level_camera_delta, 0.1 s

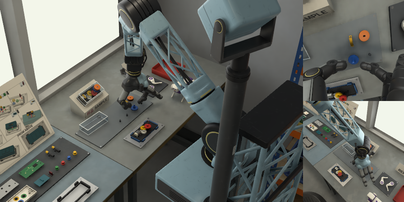R -61 1399 1698, -1 100 0, 82 0 57, 34, tips 0 -29 158, 30 124 157, 0 28 160, -30 124 157. Camera 2237, 1 63 78, 100 -1 0

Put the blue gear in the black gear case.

R501513500500500500501t500500500i500500500m500500500r500500500
